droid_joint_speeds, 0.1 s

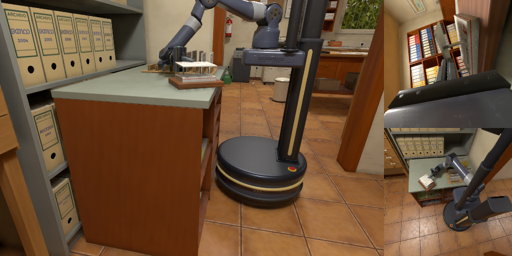R joints -33 85 53 76 99 -49, 364 453 870, -76 65 -5, 4 -4 -100, 3. Torso joints 533. Base. Camera 74 1410 968, 26 -89 -38, -96 -29 1

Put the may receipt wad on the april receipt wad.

[-0.01, 0.02, -0.01, 0.01, -0.01, -0.01, 1.00, 0.000, 0.000, 0.000, 0.00]
